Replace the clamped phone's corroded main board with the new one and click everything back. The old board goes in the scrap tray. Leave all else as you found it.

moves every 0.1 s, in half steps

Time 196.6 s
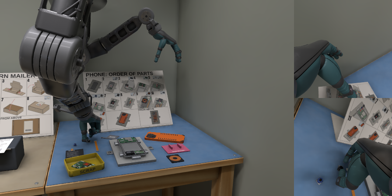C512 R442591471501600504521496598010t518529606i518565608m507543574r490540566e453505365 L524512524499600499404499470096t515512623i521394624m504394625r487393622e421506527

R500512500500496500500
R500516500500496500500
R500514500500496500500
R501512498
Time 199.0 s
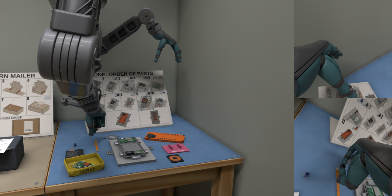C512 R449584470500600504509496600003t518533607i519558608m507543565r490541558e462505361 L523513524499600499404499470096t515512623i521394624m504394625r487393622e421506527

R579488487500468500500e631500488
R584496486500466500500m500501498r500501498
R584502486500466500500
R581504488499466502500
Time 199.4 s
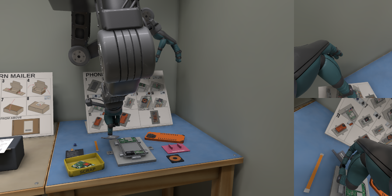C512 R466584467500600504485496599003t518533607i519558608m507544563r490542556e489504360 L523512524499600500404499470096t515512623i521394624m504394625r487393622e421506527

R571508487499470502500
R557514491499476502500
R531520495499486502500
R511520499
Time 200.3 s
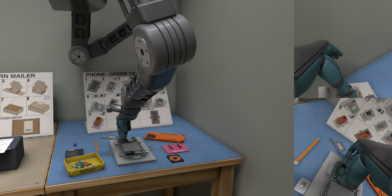C512 R476588465499600503471497596003t518533607i519558608m507544563r490542556e507499364 L524512524499600499404499471096t515512623i521394624m504394625r487393622e421506527

R501502503500510500500
R499504502
R500504500t500506497i500494497r500501500
Rt500502499i500498499
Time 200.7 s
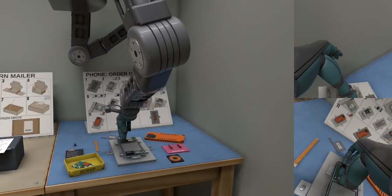C512 R476588466499600503475497597003t518533607i519558608m507544563r490542556e504500363 L524512524499600499404499470096t515512623i521394624m504394625r487393622e421506527

Rt500499500i500501500r500499500
Rt500496500i500503500r500499500
Rt500494500i500506500
Rt500496500i499507500m500499505r500499504
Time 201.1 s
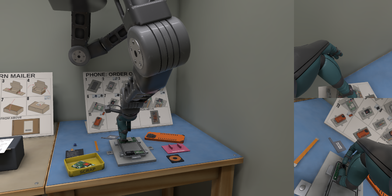C512 R476588466499600503475497597008t518529607i519561608m507544563r490542556e504500363 L524512524499600499404499470096t515512623i521394624m504394625r487393622e421506527

Rt500499500i499504500m500500506r500499505
Rm500500506r500500507
Rm499500506r500499506
R500496500498498499500m499500505
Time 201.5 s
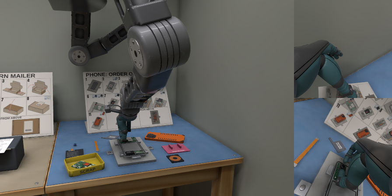C512 R476588466499600503475497597011t518528607i518565608m507544570r490541563e504500363 L524513524499600499404499470096t515512623i521394624m504394625r487393622e421506527

R501490498496496499500r500499503
R500486500496494499500m500500502
R499488497496494499500
R498492499i500500499
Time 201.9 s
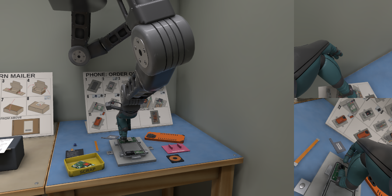C512 R476586465500600501471499596011t518528607i518565608m506544574r490540566e507499364 L524512524499600499404499470096t515512623i521394624m504394625r487393622e421506527

hold
hold
Rt499505500i500495500
hold
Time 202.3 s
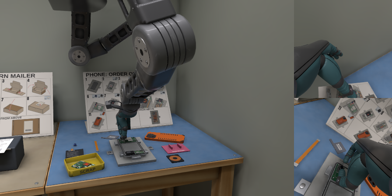C512 R476586465500600500471500596008t517531607i518563608m506543574r490540566e507499364 L524513524499600499404499471096t515512623i521394624m504394625r487393622e421506527

Ri500495500
Rt500502500i500495500
Ri501495500
Rt500502500
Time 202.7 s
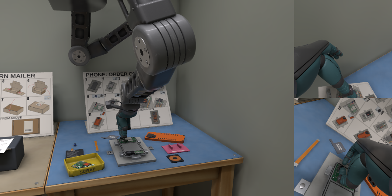C512 R476586465500600500471500596001t517534607i519558608m506543574r490540566e507499364 L524513524499600499404499470096t515512623i521394624m504394625r487393622e421506527

Rt500503500
Rt500503500i500499500
Rt501499499
Rt500501498i500497498m500500499r500500499
Rt500502500i500499500m500500501r500501500
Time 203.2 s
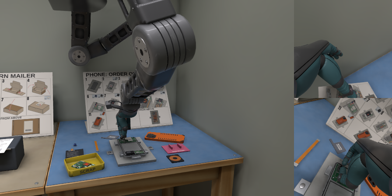C512 R476586465500600500471500596000t518536606i519555607m506543573r490540566e507499364 L524513524499600499404499470096t515512623i521394624m504394625r487393622e421506527

R500502500t500502499i500498499m501500500r500500499
R500506500t501504498i501496498m500500498r500500498
R500510500t500501500i500501500m500500501r500500501
R500514500500502500500t500500501m499500501r500500501
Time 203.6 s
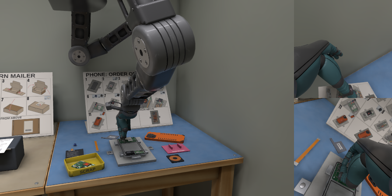C512 R476587465500600500471500596000t518539605i519554606m506543573r490540565e507499365 L524512524499600499404499470096t515512623i521394624m504394625r487393622e421506527

R499516502500504500500
R500518500500506500500t500499502i499503502
R500520500t500498502i499502502
R500520500t500501501i500500501m500500499r500500499
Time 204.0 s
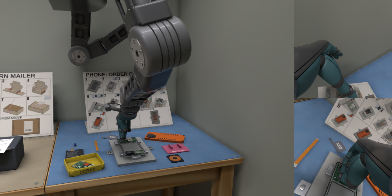C512 R476588466499600501474499597000t518538603i519553605m506543574r490540566e505500364 L524513524499600499404499471096t515512623i521394624m504394625r487393622e421505527

R500512500t500504500i500498500m500500497r500500497
R499502497499496497500t500506500i500497500
R501494496499494497500m500500497r500500497
R501486496500494500500r500500498
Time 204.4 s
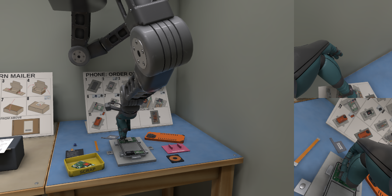C512 R476587465500600500471500596000t517541604i519553606m506543571r490540563e506500364 L523513524499600499404499470096t515512623i521394624m504394625r487393622e421506527

R501486498502498501500t501500500i500499500r500500499
R500494500506500502500t500495501i499505501m500500502r500500502
R500498500508500502500t500492502i499508502r500500504
R502500501508500502500i499508502
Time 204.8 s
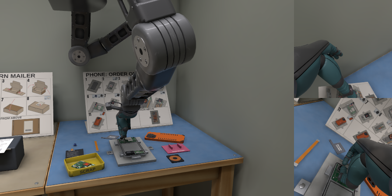C512 R476586465499600504471496596000t517536606i519558607m506543572r490540565e507499363 L524512524499600499404499471096t515512623i521394624m504394625r487393622e421506527

R502498501508500502500t500493501i499507501m500500502
R502500501508500502500m500500502
hold
hold
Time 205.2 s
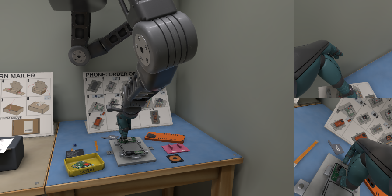C512 R476585466498600508471491595008t517531606i518563608m506543574r490540566e507498362 L524512524499600499404499471096t515512623i521394624m504394625r487393622e421506527

hold
R487494500500510500500
R475488499500522500500
R454490494499532502500
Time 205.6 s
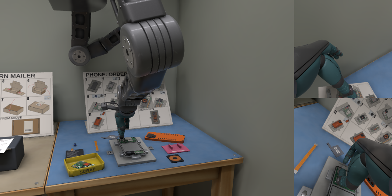C512 R473584465498600509480491598008t517530606i518563608m506543574r490540566e501500359 L524512524499600499404499471096t515512623i521394624m504394625r487393622e421506527

R445496494498536499500
R439500494498538499500
R437500495498540499500
R437500493498540499500e359494490
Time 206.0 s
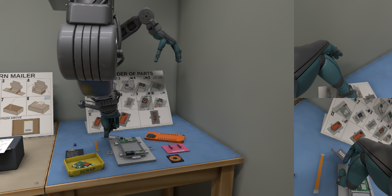C512 R461584464500600508508492599008t517530606i518563608m506543574r490540566e474503353 L524512524499600499404499471096t515512623i521394624m504394625r487393622e421506527

R437500495499540497500e360484498
R439500496499540497500e360476507
R437500495498540499500e359466515
R437500493498538499500
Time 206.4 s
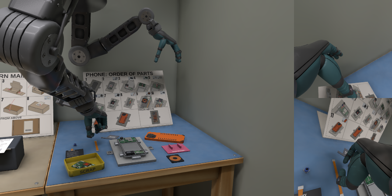C512 R448584463501600506536494593008t517530606i518563608m506543574r490540566e446499354 L523513524499600499404499471096t515512623i521394624m504394625r487393622e421506527

R437500493498538499500
R439504494498538499500e408458534
R439508496498538499500e449478530
R446518498499530497500e478496529
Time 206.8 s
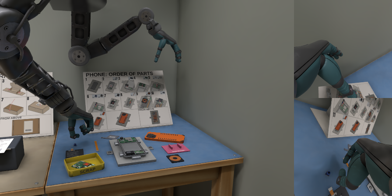C512 R436585461503600504559495581008t517530606i518563608m506543574r490540566e427491361 L523513524499600499404499470096t515512623i521394624m504394625r487393622e421506527

R456528499501522498500
R473532498
R490530499500504500500
R499520497
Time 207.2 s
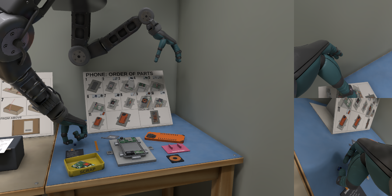C512 R431591461504600504564494576008t517530606i518563608m506543574r490540566e426492365 L524512524499600499404499470096t515512623i521394624m504394625r487393622e421506527

hold
R500500500
hold
hold
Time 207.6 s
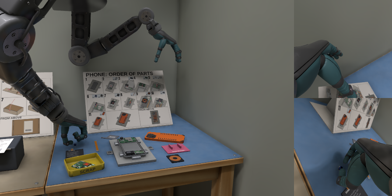C512 R431592461504600504564494576008t517530606i518563608m506543574r490540566e427493366 L524512524499600499404499471096t515512623i521394624m504394625r487393622e421506527

R500506500500498500500
R500512500500494500500
R500516500500492500500
R500514500500494500500
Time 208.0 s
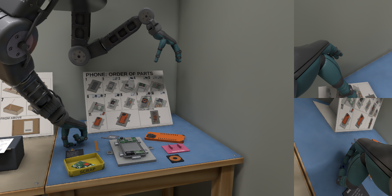C512 R431594461504600504561494579008t517530606i518563608m506543574r490540566e428494366 L524512524499600499404499470096t515512623i521394624m504394625r487393622e421506527

R498510499499496502500
R500506500
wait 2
R500502500
Rt500505500i500495500
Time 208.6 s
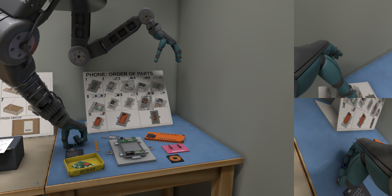C512 R431595461503600504560495579008t518530606i518563608m506543574r490540566e428494367 L523513524499600499404499470096t515512623i521394624m504394625r487393622e421506527

hold
Ri501495500
Ri500496500
hold
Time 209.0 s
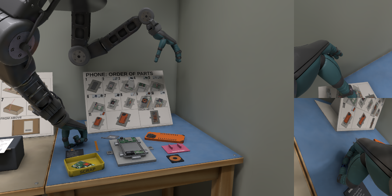C512 R431595461503600504560495579001t517535606i518558608m506543574r490540566e428494367 L523513524499600499404499470096t515512623i521394624m504394625r487393622e421506527

Rt500498500i500499500
Rt500500499i500497499m500500499r500500499
Rt501503498i501495497m500500497r500500497
Rt501505497i501494496
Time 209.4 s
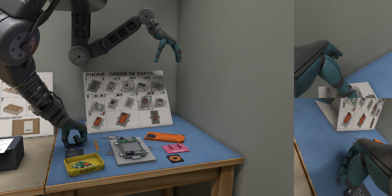C512 R431595461503600504561495579001t518534606i519557607m506543572r490540564e429494367 L524513524499600499404499470096t515512623i521394624m504394625r487393622e421506527

Ri501495497m500500497r500500497
R500498500t500506498i501493497m500500497r500500497
R500494500m500500497
R500482500m500500497r500500497
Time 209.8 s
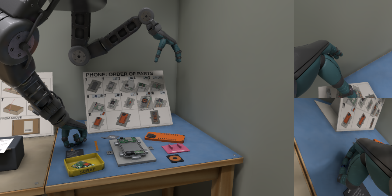C512 R431594461503600504560495579000t518534606i519556608m506543569r490540561e428494366 L524512524499600499404499470096t515512623i521394624m504394625r487393622e421506527

R503468499m500500497r500501497
R517456499501504498500
R540452500501514498500t501507497m500500497r500501498
R567460500500524500500
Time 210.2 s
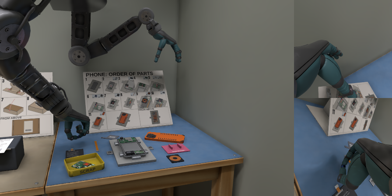C512 R436586461503600504565495575000t518534606i518556608m506543565r490542558e426491363 L523513524499600499404499471096t515512623i521394624m504394625r487393622e421506527

R586476500500534500500m500501498r500501498
R597490499500538500500
R599498499500540500500e520520517
R601500500498540499500m500501499r500501499e526526518
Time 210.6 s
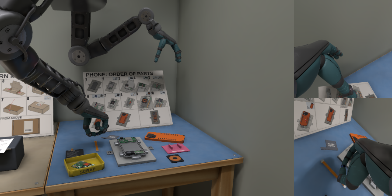C512 R456583461504600503583495556001t518535606i518556608m506544564r490542556e426492364 L523512524499600499404499470096t515512623i521394624m504394625r487393622e421506527

R603502499498540499500e518522529
R594504500500538500500
R584508501500534500500
R563514499499526497500
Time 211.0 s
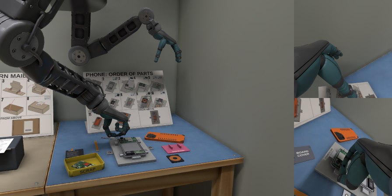C512 R474585460504600502595495532001t518535606i518556608m506545563r490543555e429496371 L524513524499600499404499470096t515512623i521394624m504394625r487393622e421506527

R534522500
R509522499500504500500
hold
hold
